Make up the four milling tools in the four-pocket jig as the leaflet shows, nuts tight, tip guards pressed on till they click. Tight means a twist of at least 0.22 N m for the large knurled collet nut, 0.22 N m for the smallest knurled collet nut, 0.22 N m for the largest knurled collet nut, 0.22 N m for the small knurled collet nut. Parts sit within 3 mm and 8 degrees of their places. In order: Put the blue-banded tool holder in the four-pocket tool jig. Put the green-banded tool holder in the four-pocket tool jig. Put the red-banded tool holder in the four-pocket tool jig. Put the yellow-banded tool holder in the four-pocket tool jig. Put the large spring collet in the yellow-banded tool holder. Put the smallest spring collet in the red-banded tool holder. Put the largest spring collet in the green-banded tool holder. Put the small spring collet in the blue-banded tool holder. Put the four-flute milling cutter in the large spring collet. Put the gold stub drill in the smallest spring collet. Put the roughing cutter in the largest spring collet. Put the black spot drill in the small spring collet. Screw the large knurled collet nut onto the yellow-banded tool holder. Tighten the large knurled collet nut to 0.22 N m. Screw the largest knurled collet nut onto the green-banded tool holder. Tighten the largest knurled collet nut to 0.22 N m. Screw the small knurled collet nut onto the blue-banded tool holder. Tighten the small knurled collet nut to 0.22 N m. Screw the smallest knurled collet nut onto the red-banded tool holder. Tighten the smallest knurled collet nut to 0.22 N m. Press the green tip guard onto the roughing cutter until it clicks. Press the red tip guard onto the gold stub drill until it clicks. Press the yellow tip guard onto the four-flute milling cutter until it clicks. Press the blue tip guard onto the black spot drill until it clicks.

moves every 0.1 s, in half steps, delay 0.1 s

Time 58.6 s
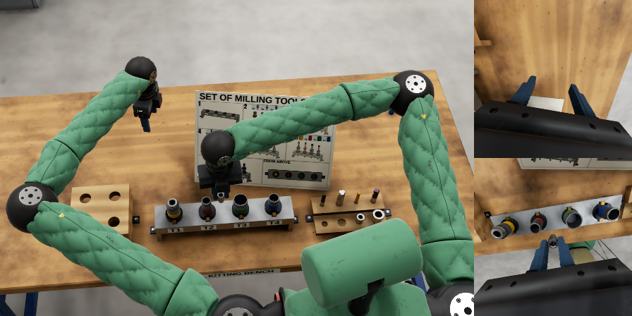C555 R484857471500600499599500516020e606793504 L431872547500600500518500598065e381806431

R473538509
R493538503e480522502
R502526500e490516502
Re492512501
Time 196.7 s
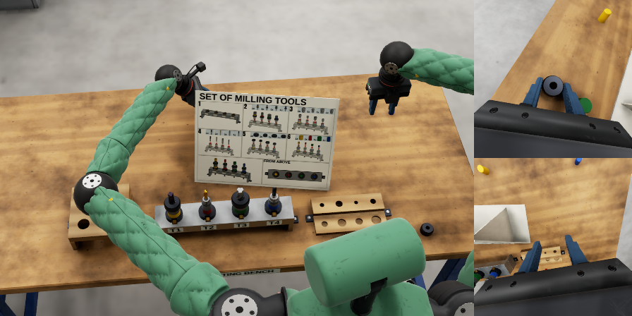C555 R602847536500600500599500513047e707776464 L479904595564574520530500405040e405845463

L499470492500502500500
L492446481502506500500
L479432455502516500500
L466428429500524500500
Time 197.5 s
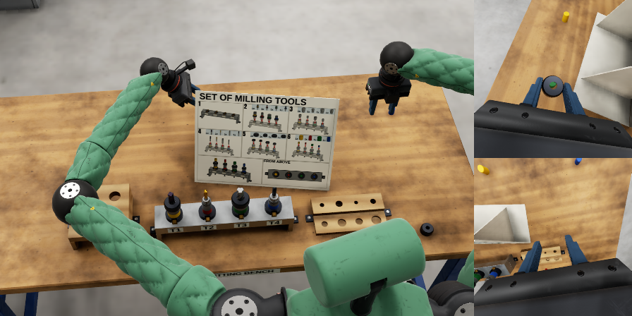C555 R602847535500600500599500513047e707776464 L471884576567574507510501400040e394837452

L463436411500528500500e473484464
L463436411498528500500e478488469
L464438407498530500500e477484466
L472446404498530498500e477484462
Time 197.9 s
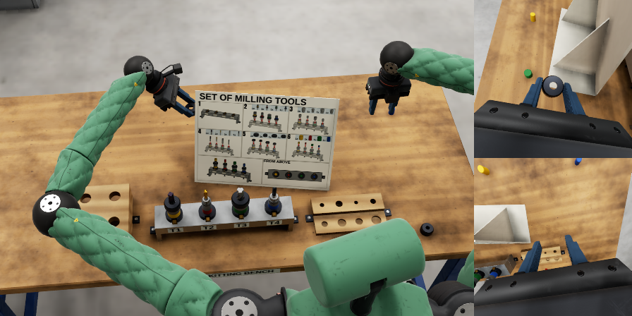C555 R602847536500600500599500513047e707775464 L462871557566575493489501401040e385833440

L484454401498528498500e479492463
L498464401498526500500e482498467
L527474403500528500500e487498476
L554482409500528500500
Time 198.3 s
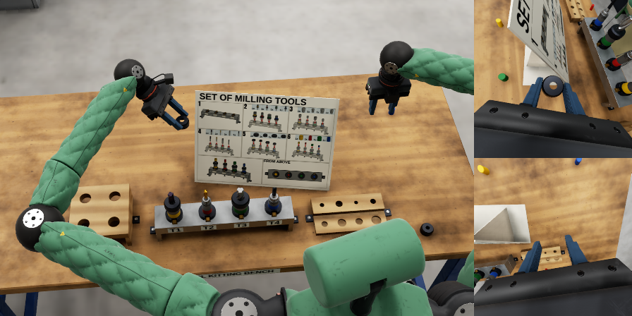C555 R602847536500600500599500513047e707776464 L458862536564574480469501405040e378829429

L572484415498528500500
L579484422498528500500
L584484425498528500500
L586484427500528498500e516496534
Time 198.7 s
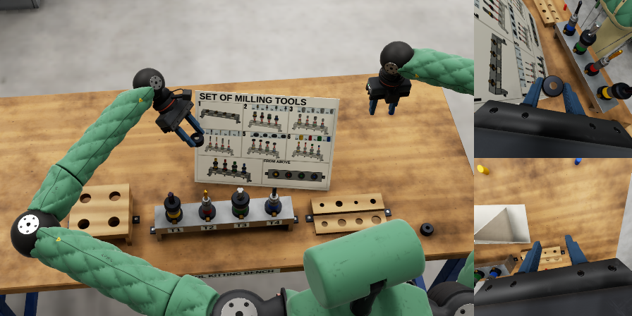C555 R602847536500600500599500513047e707776464 L472859518558575467450500414040e377829426

L588484427500530498500
L587482431500528500500
L587484433498526500500
L589484433498528500500e533498559
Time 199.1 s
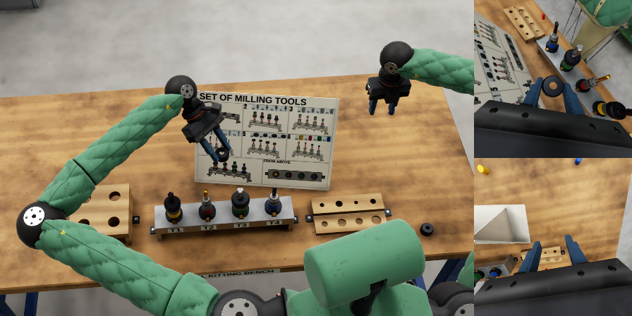C555 R602847536500600500599500513047e706776464 L490856502549575456432501426040e380828432

L588486435500528498500e538496560
L588484435500528498500e542498563
L585484433500526500500e547500567
L582488438500524500500e549502566
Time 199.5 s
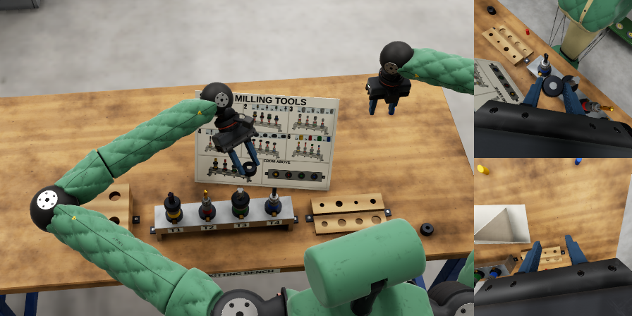C555 R602847536500600500599500513047e706776464 L509853488539574446418500442040e387827443

L562504452500518500500e540506552
L541520468498512500500e529512537
L519528484
L505528495
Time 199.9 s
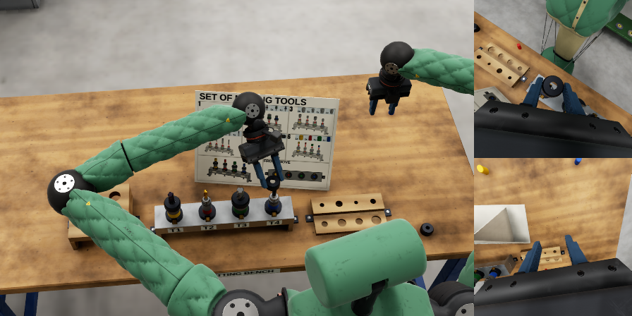C555 R602847536500600500599500513047e706776464 L523855478530575440411500455040e395827454

L499518496
hold
hold
hold
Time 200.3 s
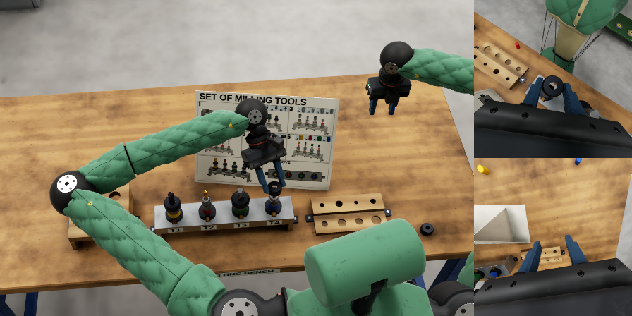C555 R602847536500600500599500513047e706776464 L524859477530574440411500455040e395829454

L502498500
L502500502
L502502502
L500502500
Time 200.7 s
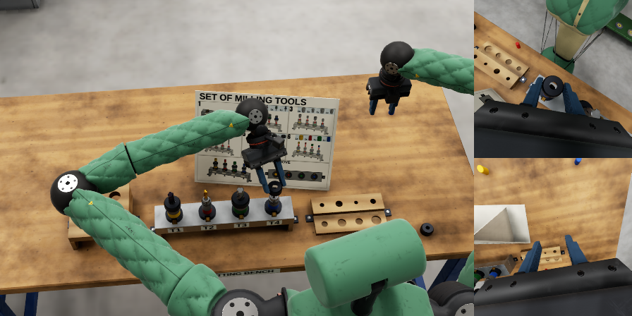C555 R602847536500600500599500513047e706776464 L524859478530574440411500455040e395830454

L500504498
L500506498
L500508498
L502508498
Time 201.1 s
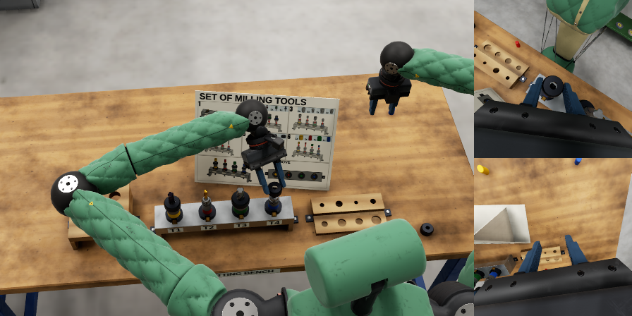C555 R602847536500600500599500513047e706776464 L524861478530574440411500455040e395830454

L502506498
L500506498
L500508498
L500508498
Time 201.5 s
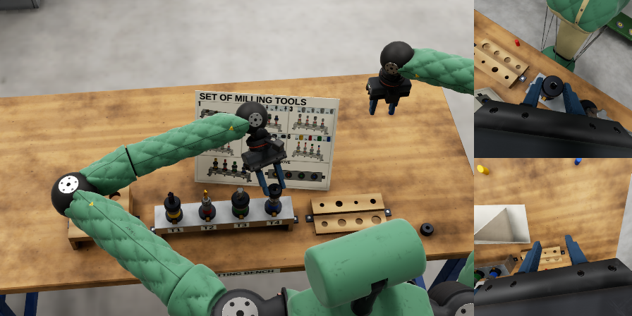C555 R602847536500600500599500513047e706776464 L524863478530574440411500455040e395832454

L500508498
L500508498
L502508498
L502506498
